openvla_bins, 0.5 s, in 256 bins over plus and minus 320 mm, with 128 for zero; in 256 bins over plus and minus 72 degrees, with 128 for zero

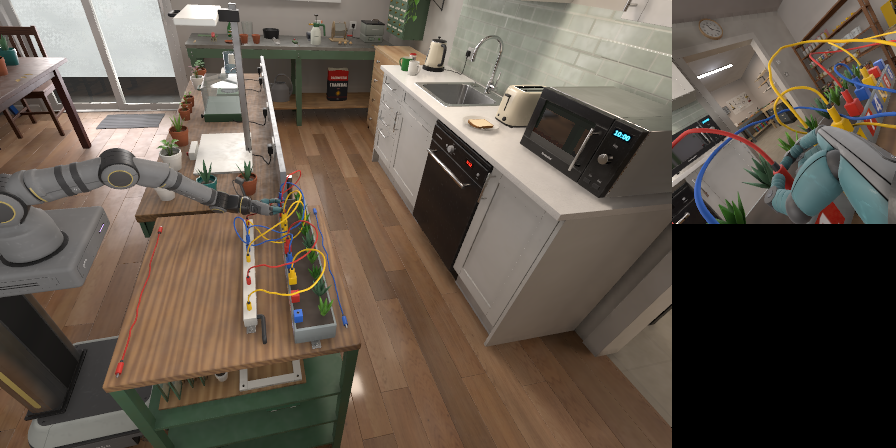R -184 -72 1165, 78 -23 59, 60 53 -59, 2, tips 16 29 90, 16 48 92, 6 38 53. Base. Camera 1595, 6 -78 -63

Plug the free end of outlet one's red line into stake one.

127 131 130 128 128 128 0 128 129 127 128 128 128 128 128 128 128 128 128
